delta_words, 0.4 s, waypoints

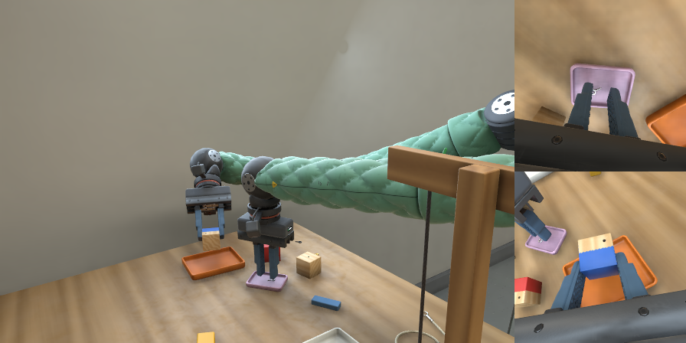R -128 391 902, 9 63 -77, -99 0 -12, 39. L 1 437 799, 0 100 0, -87 0 48, 20. Camera 467, -1 26 97, 100 5 0

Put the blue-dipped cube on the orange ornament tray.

R down 31 close 10 L right 13 up 51 near 8 tipaway 0 open 24
